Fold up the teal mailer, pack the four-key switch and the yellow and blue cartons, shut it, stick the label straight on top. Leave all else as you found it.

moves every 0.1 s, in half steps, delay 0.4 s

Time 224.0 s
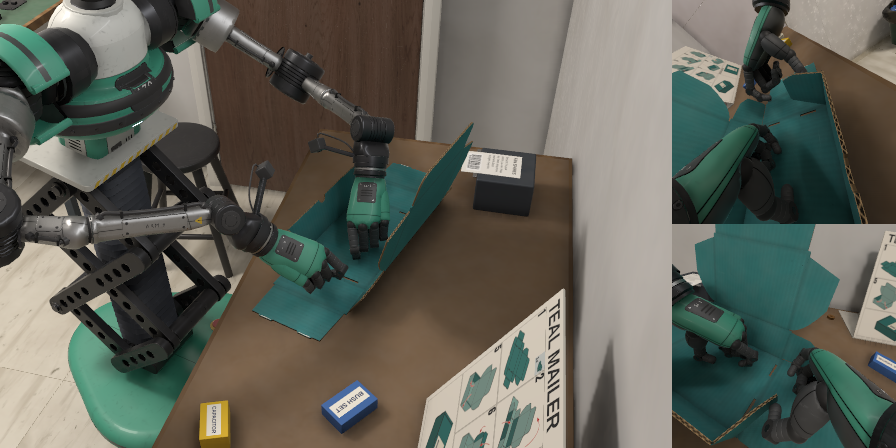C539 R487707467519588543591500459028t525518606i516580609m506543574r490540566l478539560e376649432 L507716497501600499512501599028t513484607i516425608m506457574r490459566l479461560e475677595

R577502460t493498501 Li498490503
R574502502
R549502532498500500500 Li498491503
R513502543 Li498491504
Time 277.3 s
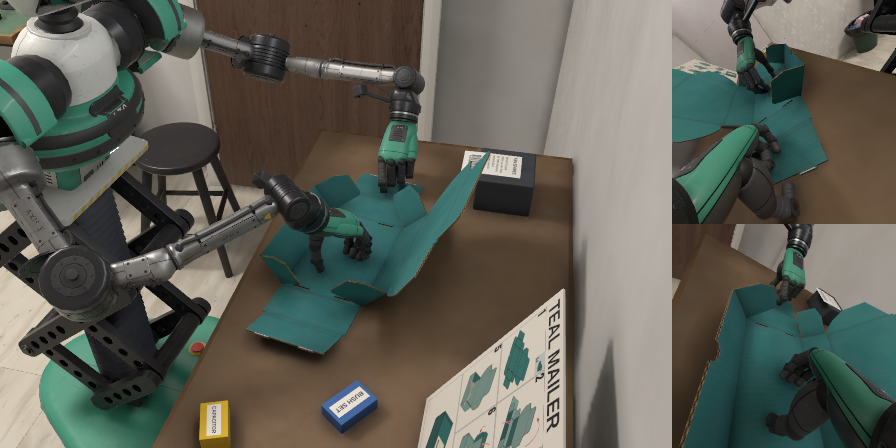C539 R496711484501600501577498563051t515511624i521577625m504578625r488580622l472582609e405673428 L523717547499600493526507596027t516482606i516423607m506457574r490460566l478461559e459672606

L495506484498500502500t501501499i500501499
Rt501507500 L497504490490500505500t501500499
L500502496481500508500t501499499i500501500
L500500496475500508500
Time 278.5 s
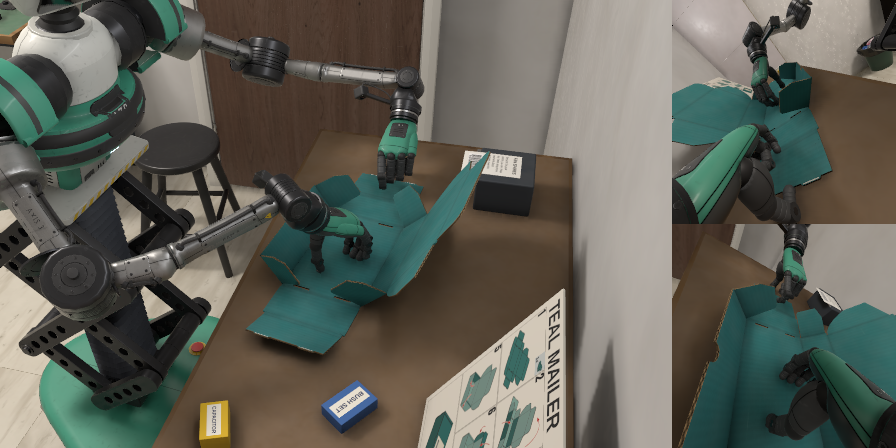C539 R496711485501600501577499564052t515510624i521576625m504578625r488580622l472582609e405673428 L522715545494597475525526593031t515486607i516423608m506457574r490460566l478461559e458674605

Rt501509500 L497490486486500505500t501495498
Rt501510500i501501501m500500501 L497488484486500505500
L497488482488500505500
L497486482490500505500t500495497
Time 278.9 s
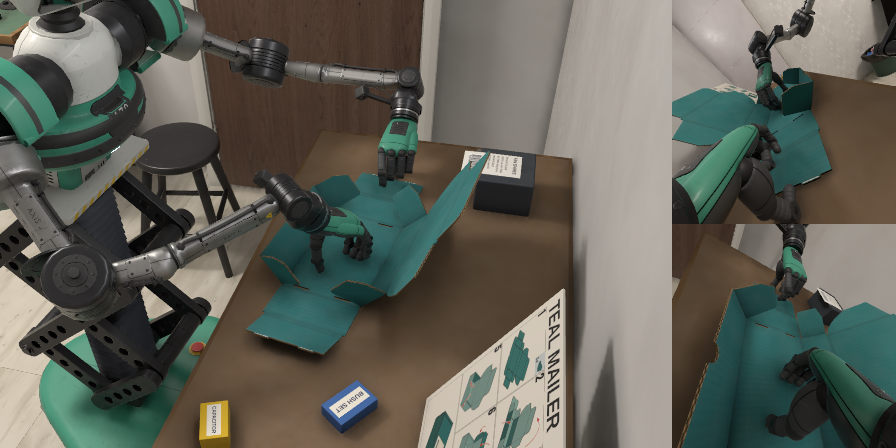C539 R496711485501600500577499564052t514509624i520575624m504578624r488580622l472582609e405673428 L522714545492594467525534591031t516485607i516423608m506457574r490460566l478461559e457675605

L494486480492500505500
L492484475
Rt501510499 L492484471t500496498
Rt501509500i501504501 L490482469500500500500
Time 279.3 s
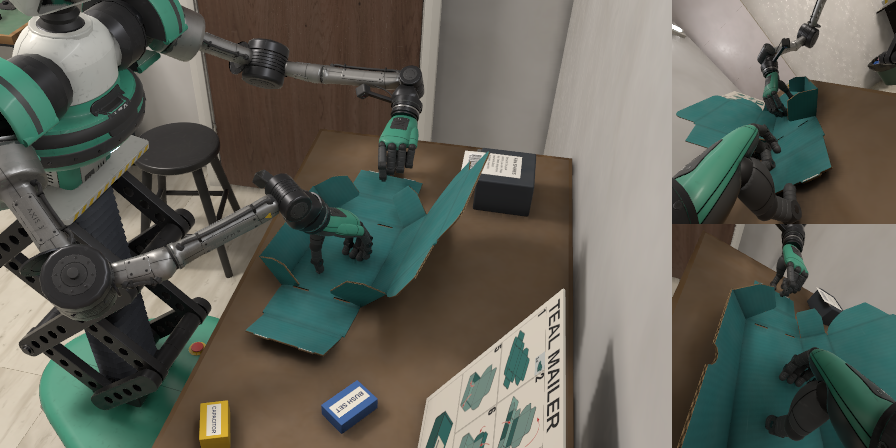C539 R496711484501600500577499564052t514509624i520574625m504577625r488580622l472582609e405673428 L522711544490591460524541588030t517485607i516423608m506457574r490460566l478461559e457675605

Rt501507500 L489484465502500500500
Rm500502500 L487488461504502502500t500499499
Rt501505500i501505500m500502500 L489494463504502502500
L497512484506502500500t500502501
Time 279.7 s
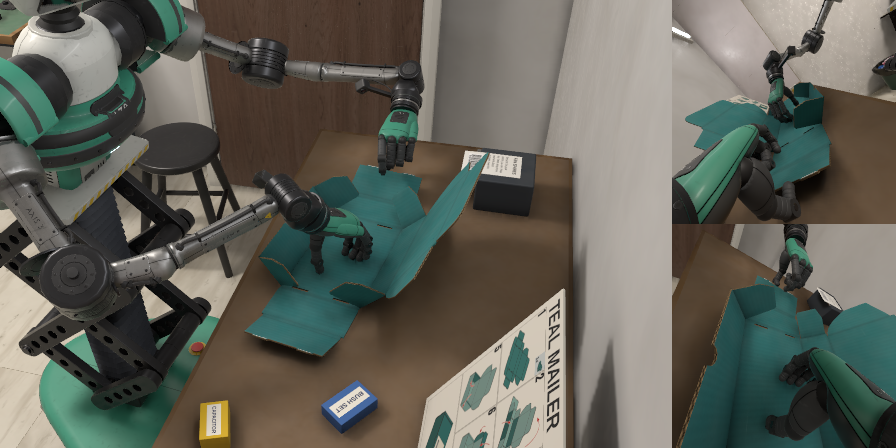C539 R496711484501600500577499563050t514509624i520573625m504576625r488580622l472582609e405673428 L521705543489590458523543587027t516482606i516423608m506457574r490460566l478461559e457675606

Ri501505501 L509528507506500500500t499504501
Rt501503500m500501501 L514538519508500501500
Rt501504500 L514540521510500499500t499504501
L514532521512500499500t499503501
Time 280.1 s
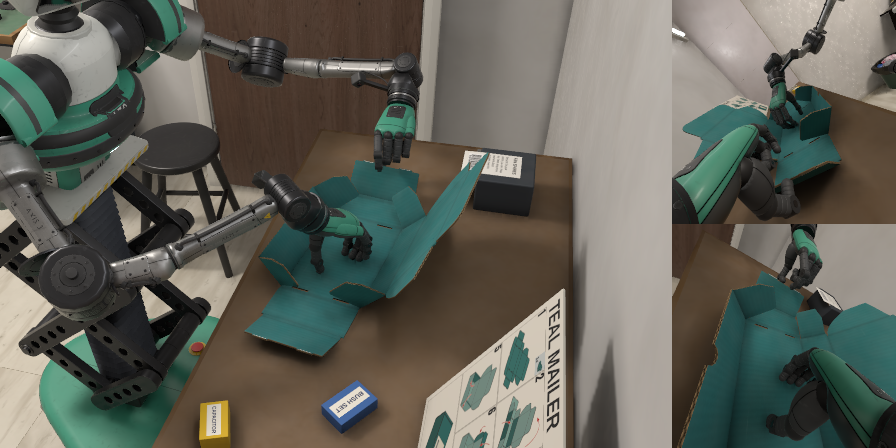C539 R496711484501600500577499563050t514510624i520574624m504577625r488580622l472582609e405673428 L519701538491592462524540589024t517479605i516423608m506457574r490460566l478461559e457674606

L514522523514500497500
L511510517t500501500
L507506508504500500500t500499500
hold
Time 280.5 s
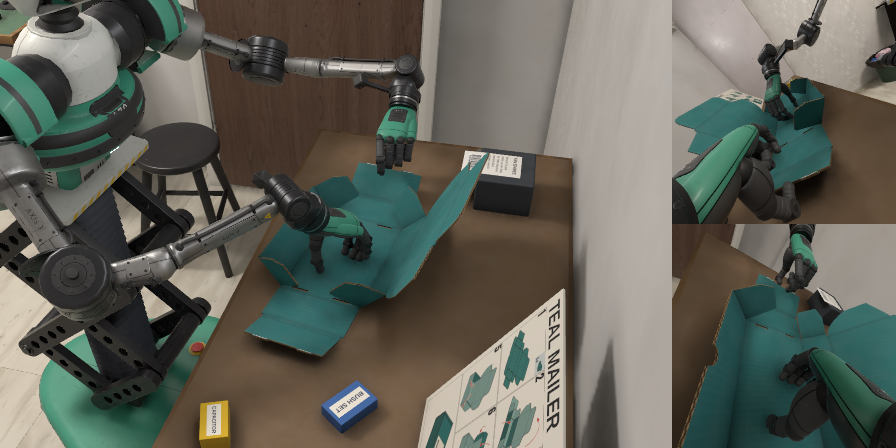C539 R496711484501600500577499564051t514510624i521574625m504577625r488580622l472582609e405673428 L521707543492595468524533591028t516483607i516423608m506457574r490460566l478461559e458674606

Rt501504501
L504498498
L503478492506488504500
L505456486513478507500
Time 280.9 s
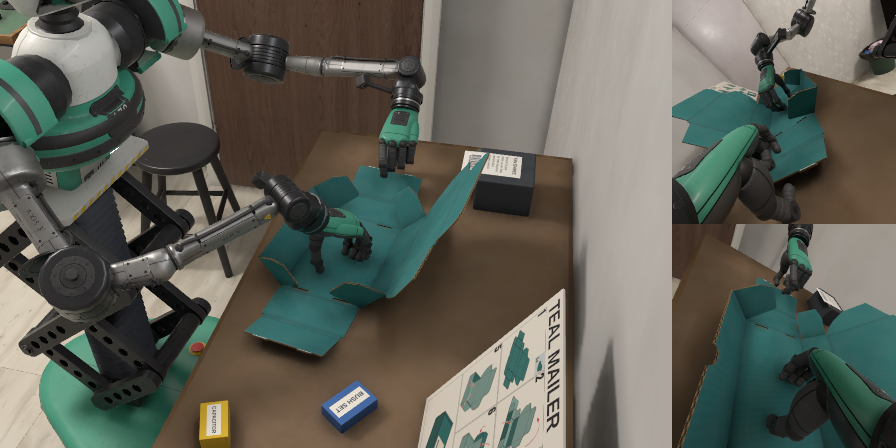C539 R496711484501600501577499564051t514510624i521574625m504577625r488580622l472582609e405673428 L523709546493596473525527593029t516484607i516423608m506457574r490460566l478461559e458673606

Rt501504500 L504444478515474509500e503480518
Rt501505500 L502440470513472509500
L497440460511474507500
L494436448508476503500
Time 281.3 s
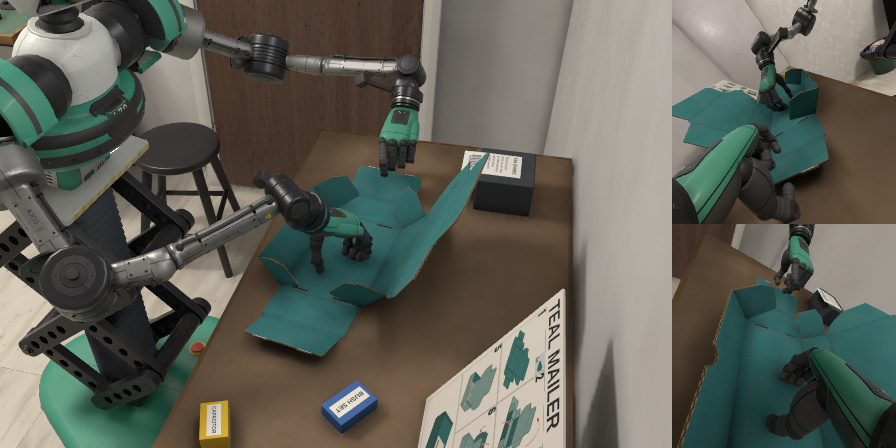C539 R496711484501600500577499564050t514510624i521574625m504577625r488580622l472582609e405673428 L523705545493597476519525595029t516483607i516423608m506457574r490460566l478461559e458672608

Rt501504500 L491436440506476502500
L489440439504478500500
L495464460502486500500
L501488486
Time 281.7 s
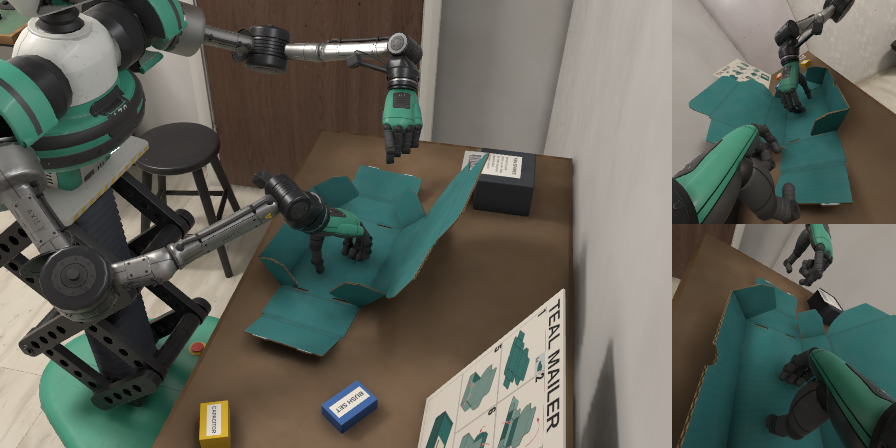C539 R496711484501600500577499564050t514510624i521574625m504577625r488580622l472582609e405673428 L522692538492598484499516599029t516483607i516423608m506457574r490460566l478461559e460668609

L504502500
hold
hold
hold
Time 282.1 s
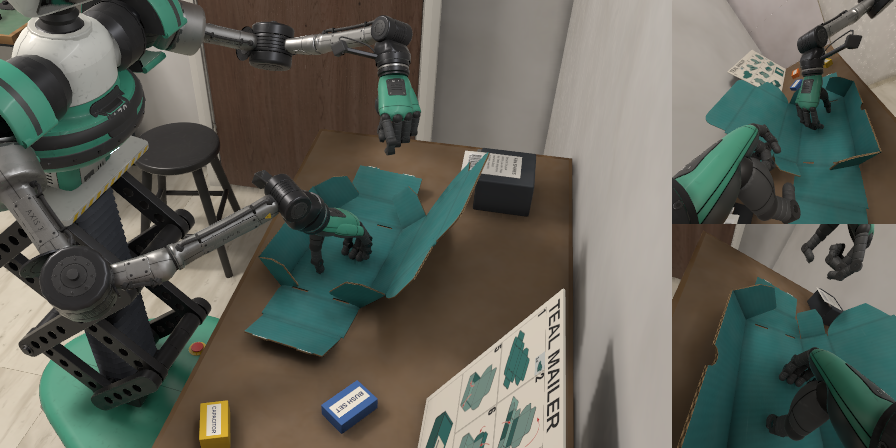C539 R496711484501600500577499564051t514510624i521574625m504577625r488580622l472582609e405673428 L520681528494599486486513598029t516483607i516423608m506457574r490460566l478461559e462666607

Lt501501501i500499502m500500501
Lt502504508i500493510m499499512r500501505l501500501
Lt502514515i502482516m498489532r499498527l502503513
Lt498522515i503478514m498460547r496472551l499491538
Lt498523508i504483506m499441537r497442549l495459547
Lt499514502i504493501m500449518r499442528l491434528
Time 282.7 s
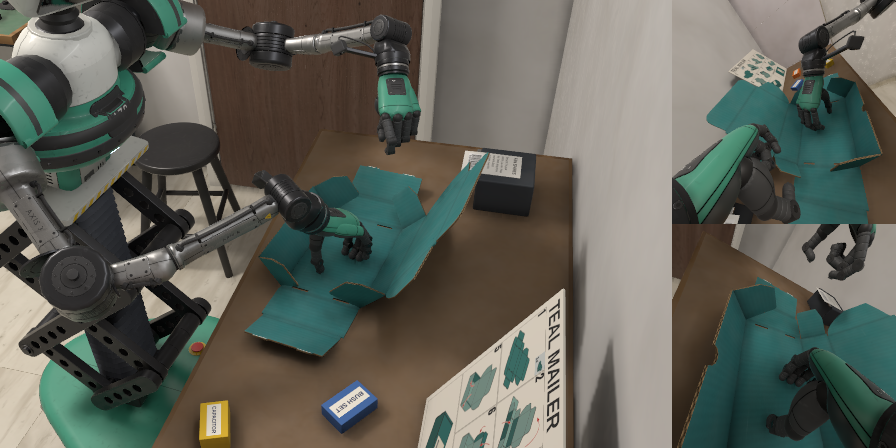C539 R496711484501600500577499564051t514510624i521574625m504577625r488580622l472582609e405673428 L520681528494599485486514598030t516484608i516422609m506457575r490460566l478461559e461666607

Lt500506499i503496499m500476502r500459505l492446506
Lt500502499m500490499r501484498l499474494
Lr500491499l501492496
Ll501496497
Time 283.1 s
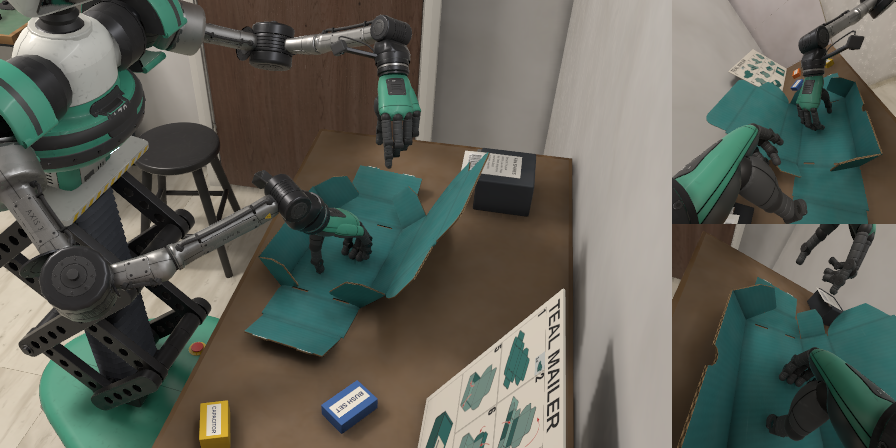C539 R496711484501600500577499564051t514510624i521574625m504577625r488580622l472582609e405673428 L520682528494599485486514598089t515508624i519398625m504411625r487422622l476440607e461666607

Li500497499m500499500r500498500
hold
Ll500501501
L504502498500502500500t500492502i500503501m500503501r500502500l500517507
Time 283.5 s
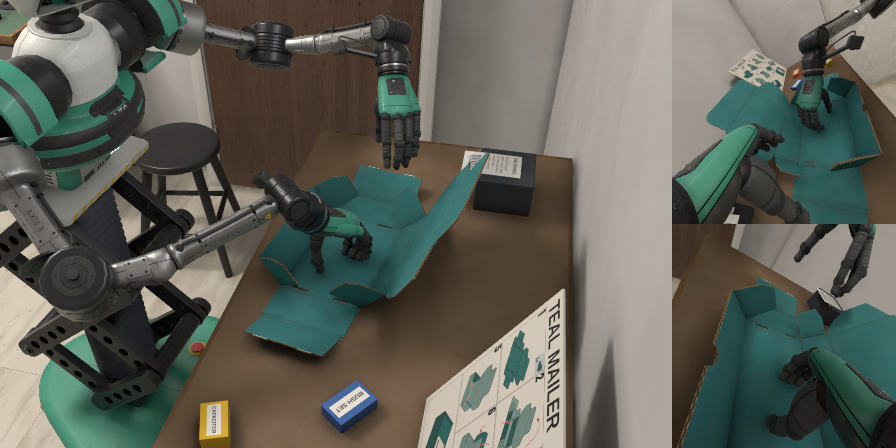C539 R496711484501600500577499564051t514510624i521574625m504577625r488580622l472582609e405673428 L520682528494599485486514598096t515511623i521397625m504394625r488394622l472398603e461666607

L508504493496512496500t500486501i500509501m500509500r500508500
L513506487493522492500t500483501i500512501m500512500r500511500l500505503
L515508483491528491500t500487500i500511500m500511500r500511500l501500501
L515508481491530491500t499488500i500510499m500512500r500511500l501505501
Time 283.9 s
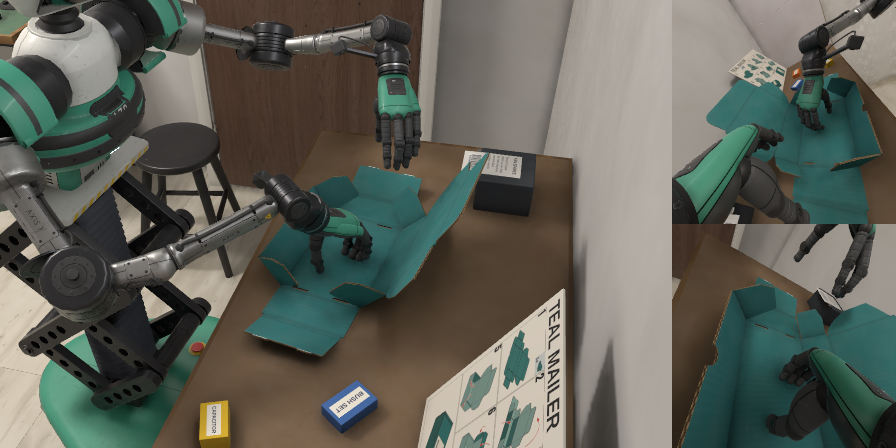C539 R496711484501600500577499564051t514510624i521574625m504577625r488580622l472582609e405673428 L520682528494599485487514598096t515512623i521394624m504393625r488394622l472397603e462666607

L515508481491530491500t500494500i500511500m500512500r500511500
L517508481491528491500t500499500i500504500m500507500r500507500l500504500
L515510483491528491500t500491500i500503501m500501500r500506500l500501500
L515508483491530489500t500499500i500502500m500501500r500501500
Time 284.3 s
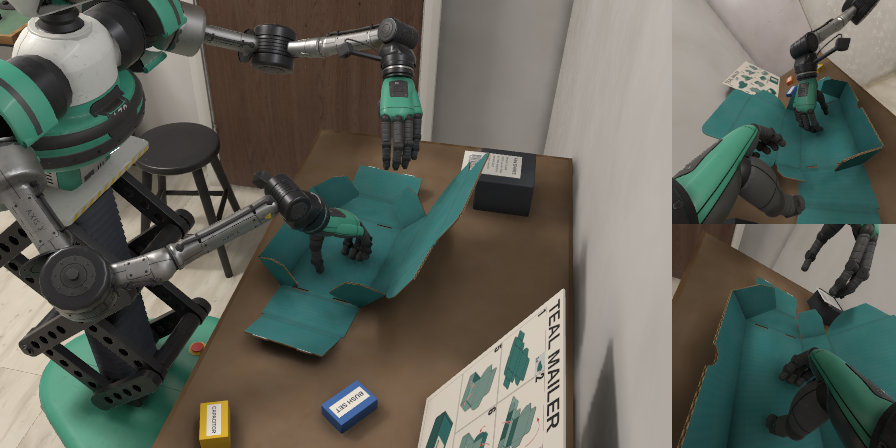C539 R496711484501600500577499564051t514510624i521574625m504577625r488580622l472582609e405673428 L522682525497598481504519598072t515494624i521408626m504406625r488406622l472408608e464666602

L515508483491530489500t500495500i500503500m500502500r500504500l500502500
L517508481491530491500t501485498i500510499m500507499
L517508483491528491500t500501500i500502500m500503500
L517508483491528491500
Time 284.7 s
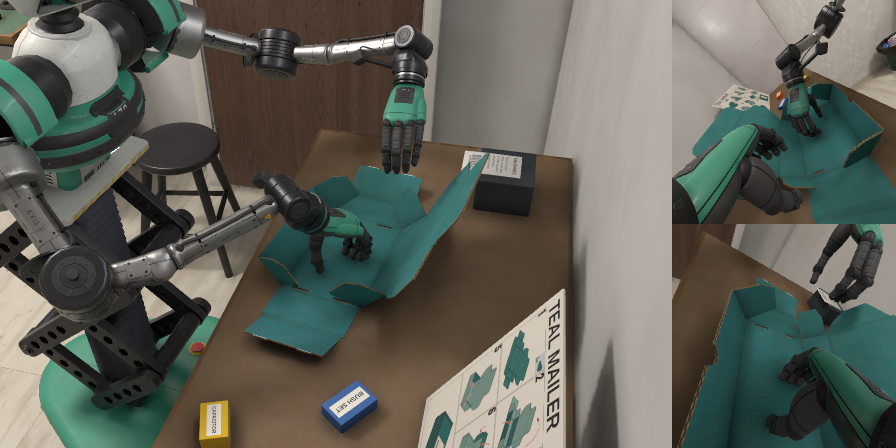C539 R496711484501600500577499564051t514510624i521574625m504577625r488580622l472582609e405673428 L524684521499597475527524593056t515486624i521415626m504415625r488416622l473415609e466665594

L515512483493528490500
L515516485493524490500
L511528489496518494500t500502500
L508540493498510496500
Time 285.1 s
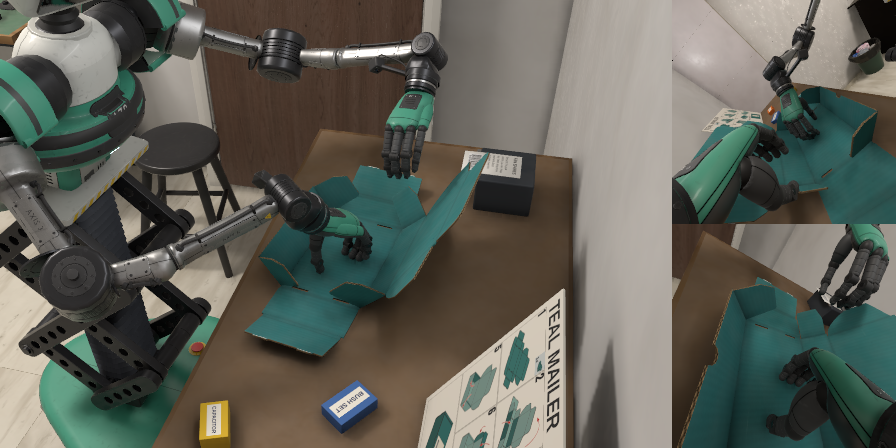C539 R496711484501600500577499564051t514510624i521574625m504577625r488580622l472582609e405673428 L527685517501595468548528583044t515480624i521422625m504419625r488419622l473417609e469660584

L506552498500504498500
L506556500t500498500i500502500m500502500r500502500l500502500
L504538498t500495500i500505500m500505500r500505500l500505500
L502518498502498500500i500505500r500505500l500505500
